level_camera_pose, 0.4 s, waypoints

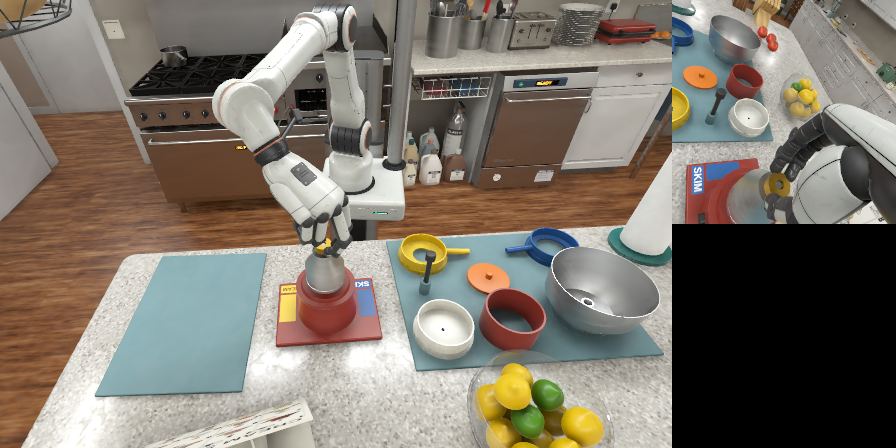R -41 499 547, 1 100 2, 81 0 -58, 25, tips 22 42 176, 34 88 178, 9 90 177, -14 61 79, -31 59 72. Base. Camera 1653, -2 64 77, 100 3 0
R490625387501600502581500442025t500500500i500500500m500500500r500500500l500500500 B500500500

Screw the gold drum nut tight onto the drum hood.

R490625387500600500550500413010t503516495i498492498m500492497r499500500l501500500
